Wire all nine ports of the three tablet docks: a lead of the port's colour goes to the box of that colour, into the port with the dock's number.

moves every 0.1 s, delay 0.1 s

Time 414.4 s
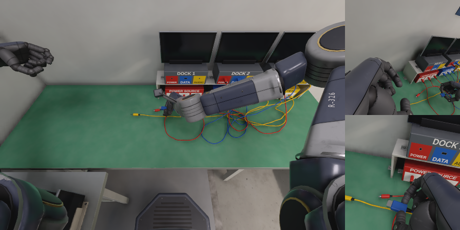C554 R494621344454588510520500598005t518532606i518560608m507545563r490542556l478542551e579536309 L405565341582556484481500402012t518472607i517434608m506457574r490460566l479461559e383583267 E500554

R515495508501519500500e493501503
R514495507500519500500e492501503
R514494508500519500500e492501503
R515495508500519500500e491501503
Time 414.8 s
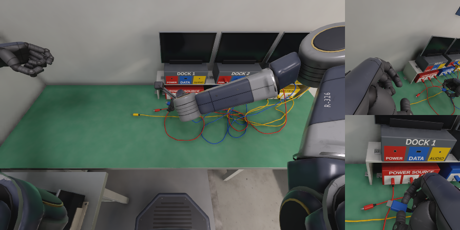C554 R500619348459588522548500588005t518532606i518560608m507545563r490542556l478542551e577538310 L405565341582556484481500402012t518472607i517434608m506457574r490460566l479461559e383583267 E500554

R515495508500519500500e491501503
R515495508501519499500e490502504
R514495508501519499500e490503504
R514495508500519500500e491503503
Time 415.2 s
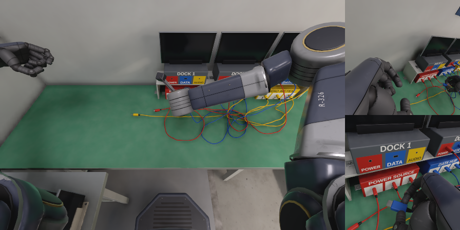C554 R507617353468588534571499570005t518532606i518560608m507545563r490542556l478542551e573538311 L405566341581556484481500402012t518472607i517434608m506457574r490460566l479461559e383584267 E500554

R514495508500519500500e491503503
R515494509500519500500e491503503
R514495509500519500500e491504503
R512496510500518500500e489504503
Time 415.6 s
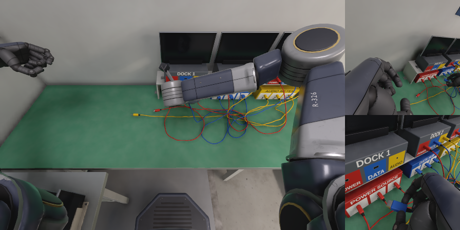C554 R513615357479588542588499547005t518532606i518560608m507545563r490542556l478542551e570539312 L405566341582556484481500402012t518472607i517434608m506457574r490460566l479461559e383584267 E500554

R510497511500517499500
R507498513500515499500
R504499515501514500500
R502499516501512500500
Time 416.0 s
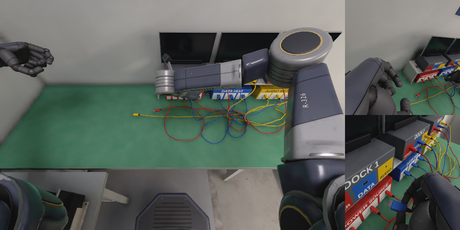C554 R517614363490589545597499524005t518532606i518560608m507545563r490542556l478542551e565541314 L405565341582556484481500402012t518472607i517434608m506457574r490460566l479461559e383583267 E500554

R501500516500511500500
R500501516500511500500
R500500516501511500500
R500500514501509500500e482505501
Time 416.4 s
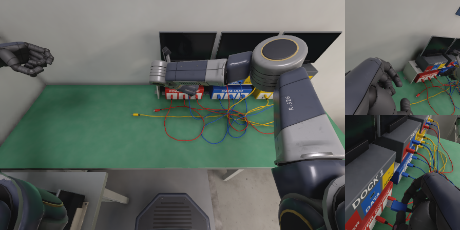C554 R517614371498588547600498506005t518532606i518560608m507545563r490542556l478542551e558546315 L405565341581556484481500402012t518472607i517434608m506457574r490460566l479461559e383583267 E500554

R500500511500507500500
R501499506500504500500
R501500501
hold
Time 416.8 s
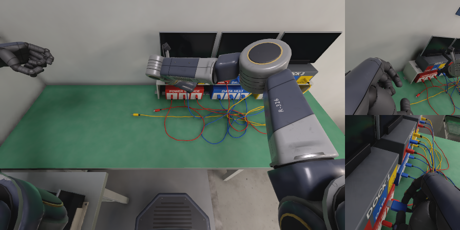C554 R517614375503588547600498497005t518532606i518560608m507545563r490542556l478542551e552548315 L405566341582556484481500402012t518472607i517434608m506457574r490460566l479461559e383584266 E500554

hold
R501499502499500500500
R501499505498501501500
R500499505498501501500
R501499505
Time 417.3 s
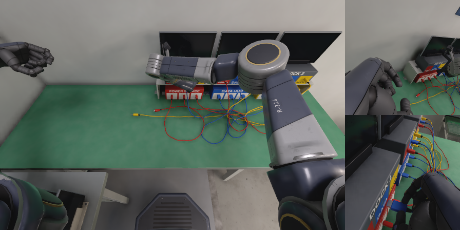C554 R517614376503589546600498497005t518532606i518560608m507545563r490542556l478542551e551548316 L405566341582556484481500402012t518472607i517434608m506457574r490460566l479461559e383584267 E500554

R501499505499500500500
R501499504
R501499502
Rt500504499i501494497
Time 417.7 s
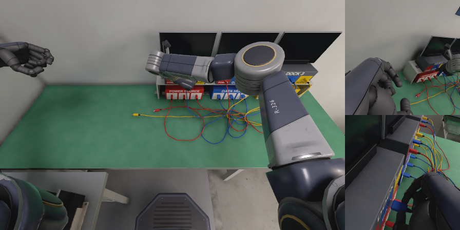C554 R517614379503590543600499496005t518533606i518560608m507545563r490542556l478542551e549549316 L405565341582556484481500402012t518472607i517434608m506457574r490460566l479461559e383584267 E500554

Rt501505498i502493496r500501500
Rt501506498i502492496
Rt501509496i502489494
Rt502516492i502483490m500500501r500500501
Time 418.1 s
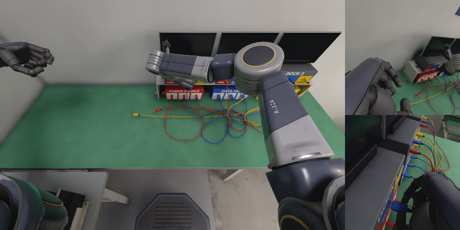C554 R517614379503590544600499496005t517533606i519560608m507545563r490543556l478542551e549549316 L405566341582556484481500402012t518472607i517434608m506457574r490460566l479461559e383584267 E500554

Rt503521488i504479485
R501499502m499500500r499500500
R500499503t503522487i503478484m500500499r500500499
R500499504501501501500t504522487
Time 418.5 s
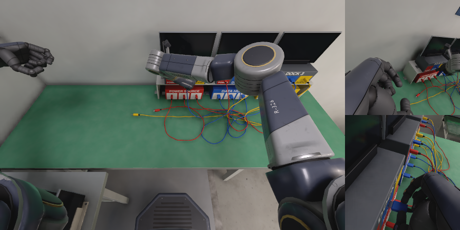C554 R517614379503590544600499496005t516533606i519560608m506545564r490543557l478542551e549549316 L405565341581556484481500402012t518472607i517434608m506457574r490460566l479461559e383584267 E500554

R501499504
R501499505501501501500
R501499506500501501500
R501499505500501502500
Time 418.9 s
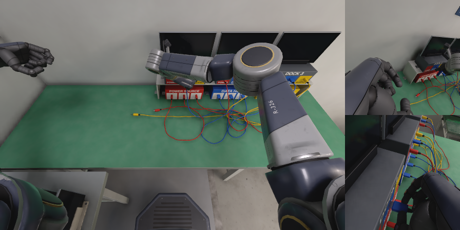C554 R517614380503590544600500495005t516533606i518560608m507545563r490543556l478542551e549550316 L405565341582556484481500402012t518472607i517434608m506457574r490460566l479461559e383584267 E500554

R501499503500500503500
R501499502501500499500
R501499502501500495500
hold
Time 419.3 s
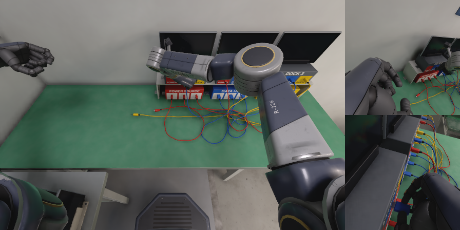C554 R517614381502590544600501494005t516533606i518560608m507545563r490543556l478542551e548550316 L405565341581556484481500402012t518472607i517434608m506457574r490460566l479461559e383583267 E500554

R501499503500500501500
hold
Rt506522487i505478485
R501499503501500501500
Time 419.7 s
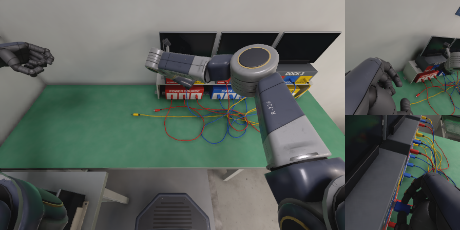C554 R517614381503590543600499494005t516533606i518560608m507545563r490543556l478542551e547550316 L405565341582556484481500402012t518472607i517434608m506457574r490460566l479461559e383584267 E500554

hold
hold
hold
R503499503500500502500
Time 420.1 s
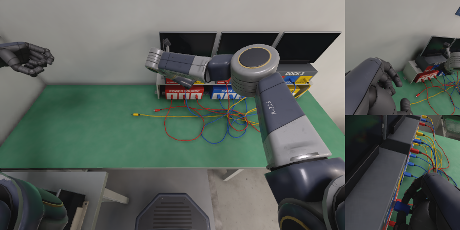C554 R517614381503590544600500494005t517533607i518560608m507545563r490543556l478542551e548550316 L405566341582556484481500402012t518472607i517434608m506457574r490460566l479461559e383584267 E500554

R503499503500500505500
R503499503501500506500
R503498503501500504500
R503499503500500499500
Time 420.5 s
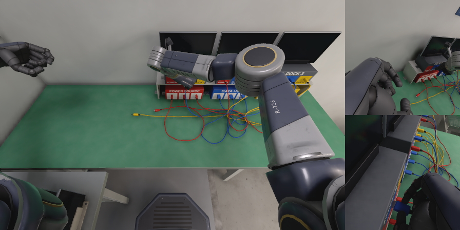C554 R517614381498590544600505494005t517533607i518560608m507545563r490543556l478542551e551550316 L405565341582556484481500402012t518472607i517434608m506457574r490460566l479461559e383584267 E500554

R502499503500500495500
R502499503501500493500
R503499503501500492500e483500499
R503498503501501493500
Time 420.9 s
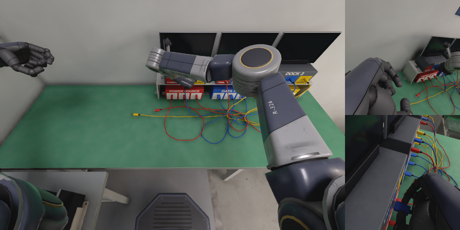C554 R517614381503590544600500494005t517533607i518560608m507545563r490543556l478542551e548551316 L405566341582556484481500402012t518472607i517434608m506457574r490460566l479461559e383584267 E500554

R503498503501501496500
R504499503500500501500
R504498503500500505500
hold
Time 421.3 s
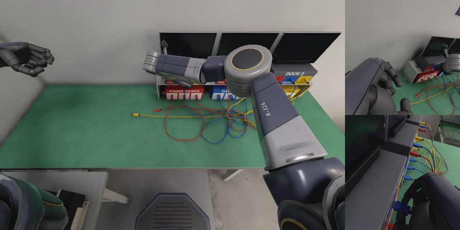C554 R517615381507590544600494494005t518532607i518560608m507545563r490543556l478542551e545550316 L405566341582556484481500402012t518472607i517434608m506457574r490460566l479461559e383584267 E500554

Rt505523486
hold
hold
Rt505525483i506477484
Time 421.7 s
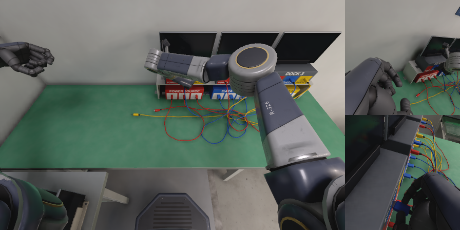C554 R517615381505590543600498494005t518532607i518559608m507545563r490543556l478542551e547550316 L405566341582556484481500402012t518472607i517434608m506457574r490460566l479461559e383584267 E500554

Rt505526483
hold
R505498502
hold
R506499503
hold
R506499504
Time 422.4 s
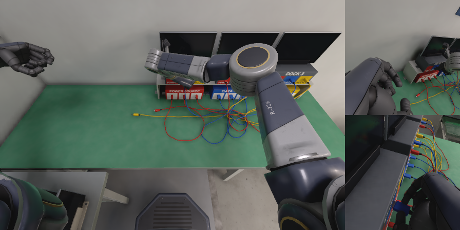C554 R517614381504590543600498495005t518532607i518559608m507545563r490543556l478542551e547550316 L405566341582556484481500402012t518472607i517434608m506457574r490460566l479461559e383584267 E500554

hold
R505498504
hold
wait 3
R505499503501499501500
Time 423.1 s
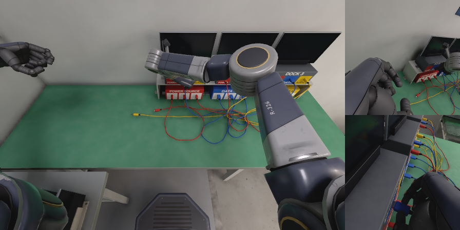C554 R517615381504590543600498495005t517532607i518559608m507545563r490543556l478542551e547550316 L405566341582556484481500402012t518472607i517434608m506457574r490460566l479461559e383584267 E500554

R505499502501497501500
R505499501501495500500
R505499501501494500500
R504499501500496500500
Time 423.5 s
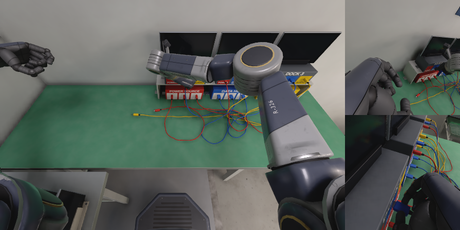C554 R517615381502590544600498500005t518532607i518559608m507545563r490543556l478542551e550549316 L405566341582556484481500402012t518472607i517434608m506457574r490460566l479461559e383584267 E500554

hold
hold
hold
hold
R504499501501499500500
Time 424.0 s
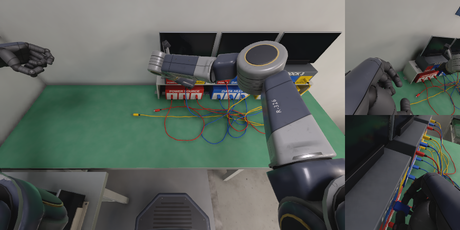C554 R517615381500590544600498503005t518532607i518559608m507545563r490543556l478542551e551549316 L405566341582556484481500402012t518472607i517434608m506457574r490460566l479461559e383584267 E500554

R505499501501497500500t504526481i505478484
R505499501500497500500
R505499502500498501500
hold
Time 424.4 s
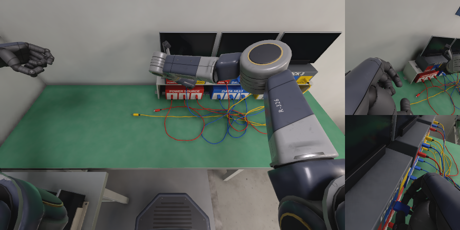C554 R518615381499590544600498507005t518532607i518559608m507545563r490543556l478542551e553548316 L405566341582556484481500402012t518472607i517434608m506457574r490460566l479461559e383584267 E500554

R505498503500500502500
R505498504500500501500
R504498505501500499500
hold
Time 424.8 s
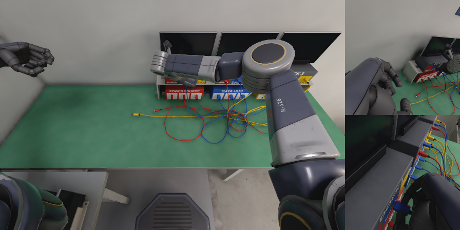C554 R518615381497590543600499508005t518532607i518559608m507545563r490543556l478542551e554548316 L405566341582556484481500402012t518472607i517434608m506457574r490460566l479461559e383584267 E500554

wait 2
Rt505527480i506476483
R505498505501501503500
R505498506501501504500
R504498506501501501500
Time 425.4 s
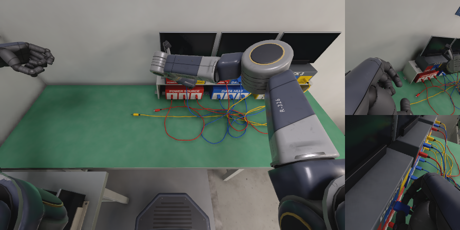C554 R518615381497590544600500508005t518532607i518559608m507545563r490543556l478542551e554548316 L405566341582556484481500402012t518472607i517434608m506457574r490460566l479461559e383584267 E500554

R504498506501501496500
R504498507500500494500
R504498507500500495500
R504498507501501499500
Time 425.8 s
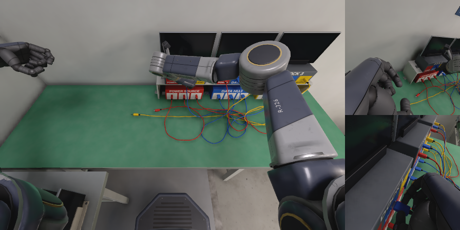C554 R518615382499590544600497508005t518533607i518559609m507545563r490543556l478542551e552549317 L405565341582556484481500402012t518472607i517434608m506457574r490460566l479461559e383584268 E500554

R505498506501501503500
R505498506
hold
R504498506501501501500
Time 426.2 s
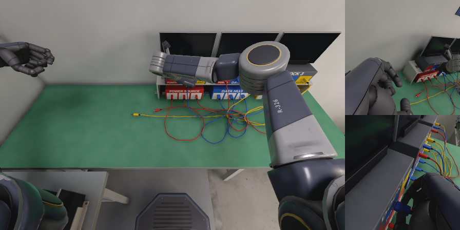C554 R518615382499590543600497508004t517533607i518560609m507545563r490543556l478542551e552549316 L405566341582556484481500402012t518472607i517434608m506457574r490460566l479461559e383584268 E500554

hold
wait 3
R504498507501500501500
R504498507501500502500
R504498508501501500500t504526481i506475480e495499500
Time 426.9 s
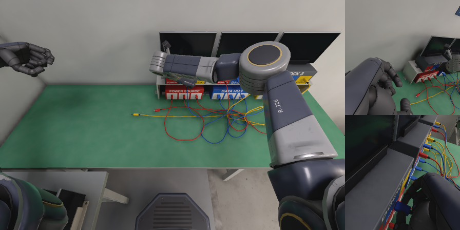C554 R518615382498590543600498508004t517533607i518560609m507545563r490543556l478542551e552549317 L405566342582556484481500402012t518472607i517434608m506457574r490460566l479461559e383584268 E500554

R504498509501501497500e489499500
R504498509
R504499507501500501500
R504498506
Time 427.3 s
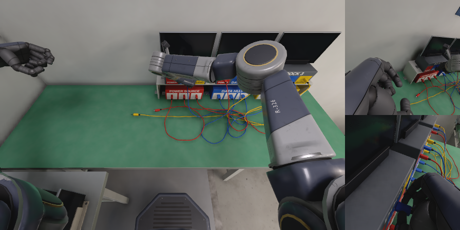C554 R518615383501590544600495508004t515533607i518560609m507545563r490543556l478542551e551548316 L405566342582556484481500402012t518472607i517434608m506457574r490460566l479461559e383583268 E500554

hold
hold
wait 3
R503498507500501500500
R502498507500502500500
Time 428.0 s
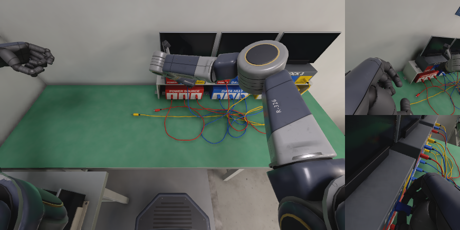C554 R518615383500590544600496508004t515533607i518560609m507545563r490543556l478542551e551548316 L405565341582556484481500402012t518472607i517434608m506457574r490460566l479461559e383584268 E500554

R501498507501503501500
R501498507501503501500
hold
hold
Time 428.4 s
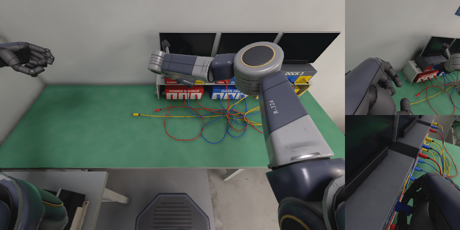C554 R517615384501590543600496505004t515533607i518560609m507545563r490543556l478542551e549549317 L405565342582556484481500402012t518472607i517434608m506457574r490460566l479461559e383584268 E500554

R502498507
hold
hold
R501500500500500500500
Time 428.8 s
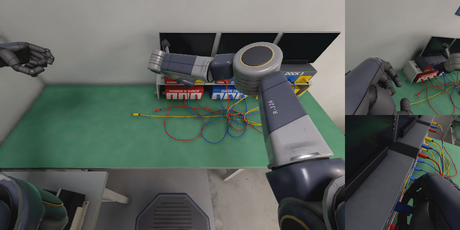C554 R517615384501590543600497504004t515533607i518560609m507545563r490543556l478542551e549549317 L405565342582556484481500402012t518472607i517434608m506457574r490460566l479461559e383583268 E500554

hold
hold
hold
R501499499
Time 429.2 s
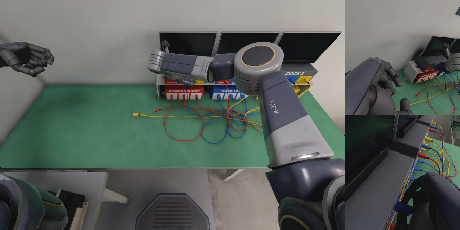C554 R517615383502590543600496504004t516533607i518560609m507545563r490543556l478542551e549549316 L405566341581556484481500402012t518472607i517434608m506457574r490460566l479461559e383583267 E500554

hold
hold
hold
hold
Rt502514492i502486492
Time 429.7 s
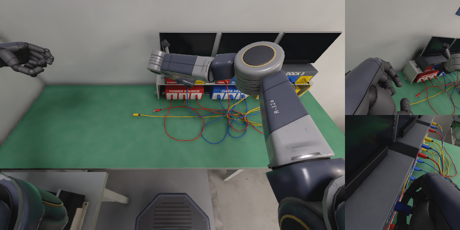C554 R517614382502590543600496504004t516533607i518560609m507545563r490543556l478542551e549549316 L405566341582556484481500402012t518472607i517434608m506457574r490460566l479461559e383584267 E500554

Rt499500500i500499500
Rt500498500i500501500
Rt500497501i500503500
Rt500496501i500503500
Rt501494500i500506499m500499503r500499502l500499501
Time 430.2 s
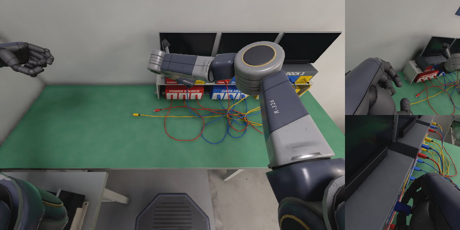C554 R517614383501590543600496504008t516531608i518562609m507545563r490543556l478542551e550549316 L405566341582556484481500402012t518472607i517434608m506457574r490460566l479461559e383584267 E500554

Rt501496499i499504499m500499507r500498504l500500503
Rt501499499m500498507r500499503l500499503
Rt501501499m500500506r500499506l501498506
Rm500500505r500499505
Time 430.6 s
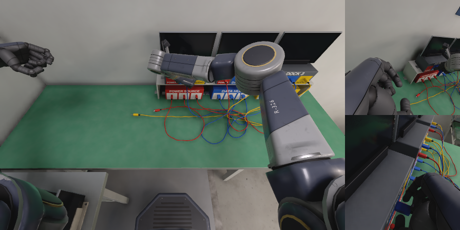C554 R517614382501590543600496504013t516527607i517567608m507543570r490541560l478541554e550549315 L405566341582556484481500402012t518472607i517434608m506457574r490460566l479461559e383584267 E500554

R501499500i500499500r500499505l500500503
R501499503501500500500l500500502
hold
R501500499
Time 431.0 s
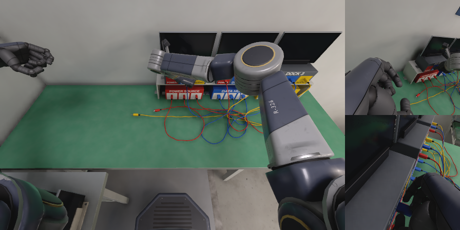C554 R517614384502590544600496504012t517527606i517566608m507543574r490540565l478539559e549549315 L405566341582556484481500402012t518472607i517434608m506457574r490460566l479461559e383584267 E500554

R501500497
R501500496
hold
R501499498
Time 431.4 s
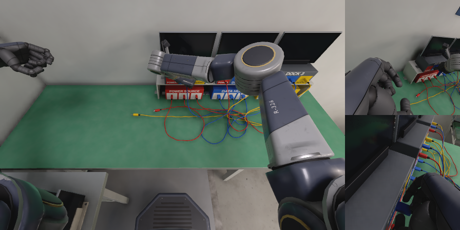C554 R517615383501590544600496504012t517527606i517566608m507543574r490540566l478539559e549549316 L405566341582556484481500402012t518472607i517434608m506457574r490460566l479461559e383584267 E500554

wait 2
R501499494t500501500
R501499488
R502496485
R502493483
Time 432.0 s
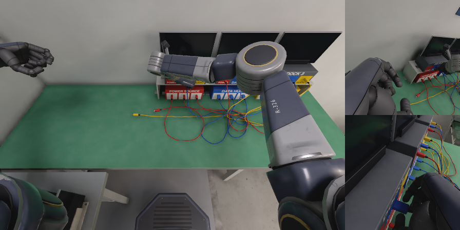C554 R517614380501590544600496504012t517528606i517566608m507543574r490540566l478539559e551549315 L405566341582556484481500402012t518472607i517434608m506457574r490460566l479461559e383584266 E500554

R501487478500497500500
R501483473500493500500e517482497
R502485468500488501500e523478495
R502490465500484501500e525482494
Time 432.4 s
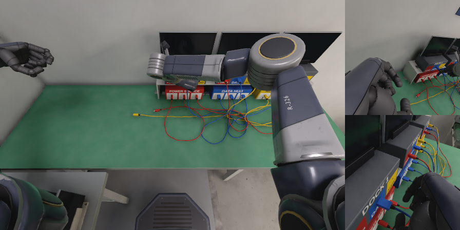C554 R517610371499590544599496510011t517528606i517566608m507543574r490540566l478539559e557543315 L405566341582556484481500402012t518472607i517434608m506457574r490460566l479461559e383584266 E500554

R498494467500482501500e522487494
R493496472500482501500e518489494
R487499480499482501500e509493496
R482501487499482500500
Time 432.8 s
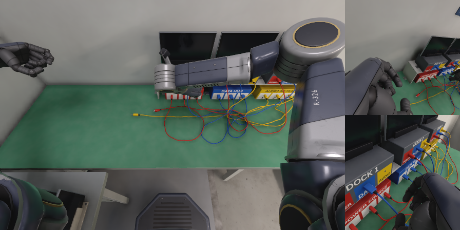C554 R515606358486589543594498535011t517528606i517566608m507543574r490540566l478539559e567536312 L405565341581556484481500402012t518472607i517434608m506457574r490460566l479461559e383584267 E500554

R478502491500481501500
R477502493500481501500
R477503494500482501500e499501501
R476503494500482501500e498498500
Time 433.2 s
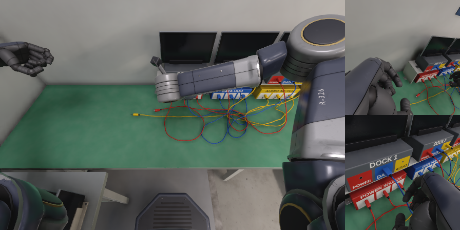C554 R506607353475590537580498560011t517528606i517566608m507543574r490540566l478539559e568535311 L405565341582556484481500402012t518472607i517434608m506457574r490460566l479461559e383583267 E500554

R476503493500481501500
R476502494500481501500
R477502494500482501500
R477503494500482501500e500503501
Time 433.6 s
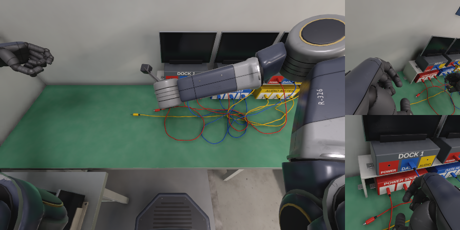C554 R494609351465589528561499580011t517528606i517566608m507543574r490540566l478539559e568536312 L405565341582556484481500402012t518472607i517434608m506457574r490460566l479461559e383583267 E500554

R476503494500481501500e500502501
R476503494500481501500e499503501
R474506494500482501500e497507503
R471510494500482501500e493510504
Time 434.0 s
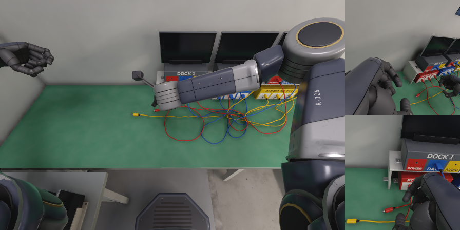C554 R483610348457589516536500593011t517528606i517566608m507543574r490540566l478539559e568537312 L405565341581556484481500402012t518472607i517434608m506457574r490460566l479461559e383583267 E500554

R468516495500483501500e487516506
R467521495500486501500e483520507
R474519495500490501500e483517505
R483514496500494501500e488513503
